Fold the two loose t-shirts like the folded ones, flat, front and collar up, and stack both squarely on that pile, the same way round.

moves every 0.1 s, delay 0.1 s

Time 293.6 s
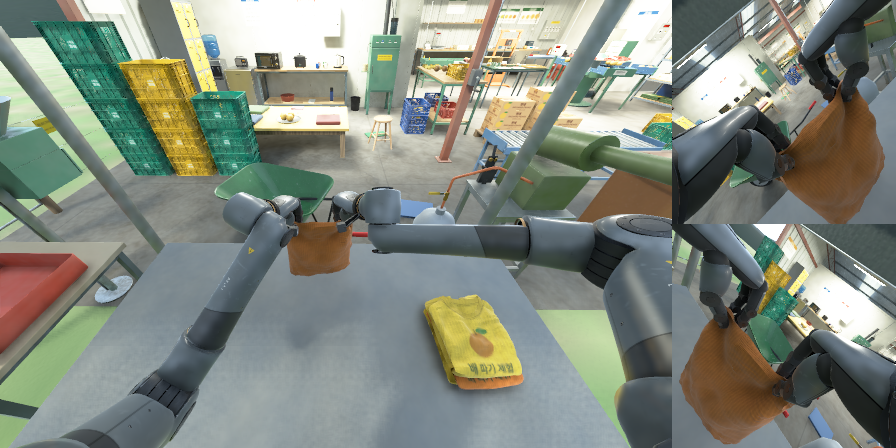C542 R505611374487596524457473586002t517533624i524551625m506552625r487548621e600557297 L473610372508596526474528407002t517463623i524444625m506445625r487451622e429618268 E500542

hold
hold
hold
hold
hold
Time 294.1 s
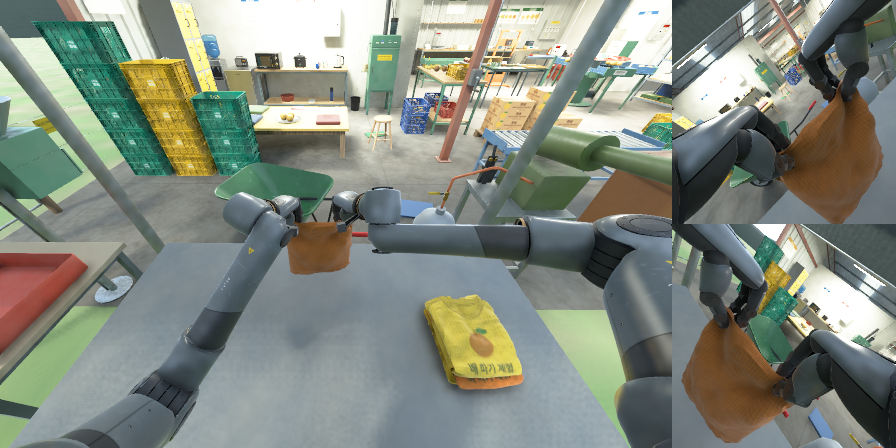C542 R505611374487596524457473586002t517533624i524551625m506552625r487548621e600557297 L473610372508596526474528407002t517463623i524444625m506445625r487451622e429618268 E500542

hold
hold
hold
B500500496
B500500486
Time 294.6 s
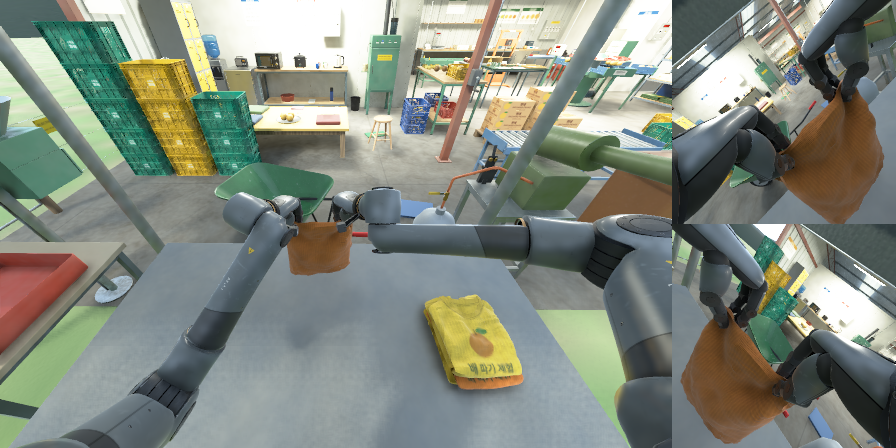C542 R505611374487596524457473586002t517533624i524551625m506552625r487548621e600557297 L473610372508596526474528407002t517463623i524444625m506445625r487451622e429618268 E500542

B500500470
R503501500 L501500500 B500500455
R505501500 L503499500 B500500443
L503499500 B500500435
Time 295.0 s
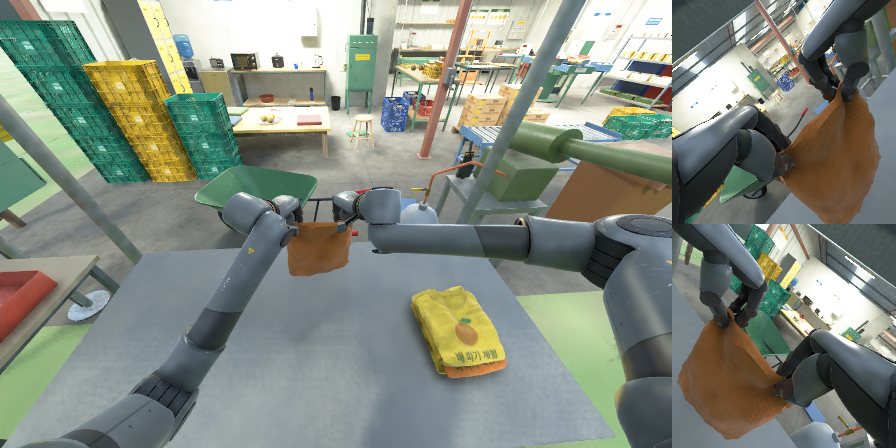C542 R505611374487596524457473586002t516533624i524551625m506552625r487548621e598557299 L473610372508596526474528407002t517463623i524444625m506445625r487451622e429618266 E500542

R503500500 B500500429
L500500500 B500500427
B500500430
B500500436
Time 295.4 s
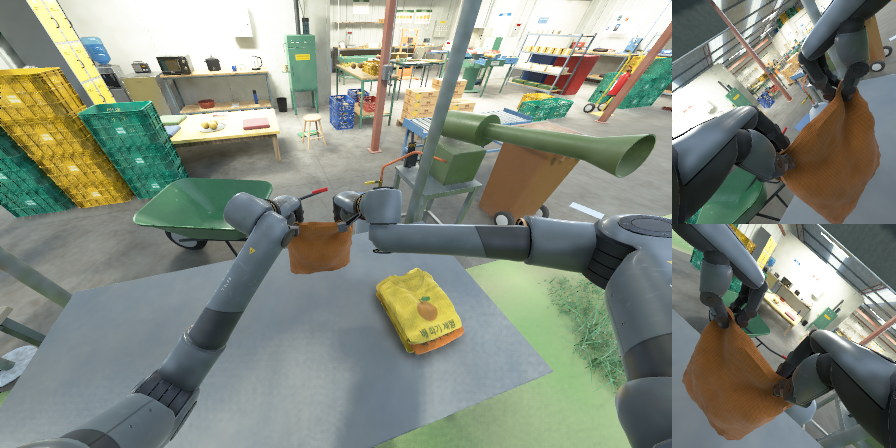C542 R505611374487596524457473586002t516533624i524551625m506552625r487548621e600557296 L473610372508596526474527407002t517463623i524444625m506445625r487451622e429618268 E500542

B500500444
Lt505461479 B500500455
L497499499 B500500469
R499501500 B500500485
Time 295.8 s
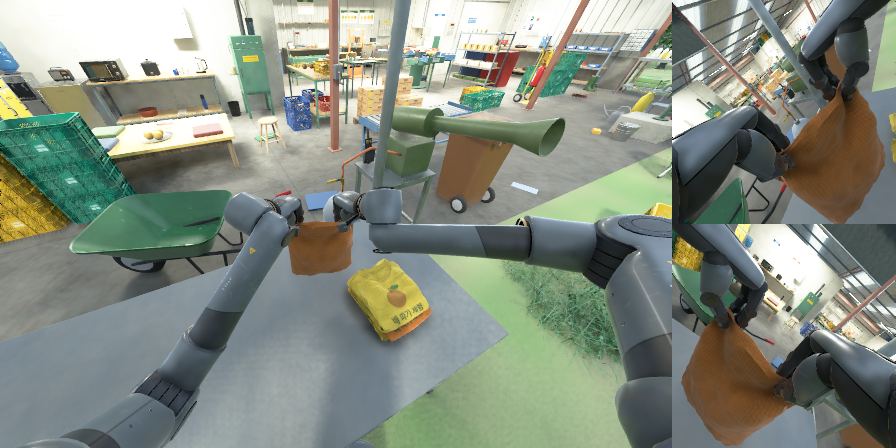C542 R505611374487596524457473586002t516533624i524551625m506552625r487548621e599557297 L473610372508596526474527407002t518463623i524444625m506445625r487451622e429618268 E500542

R497501500 L496500500
Li498526487
hold
hold
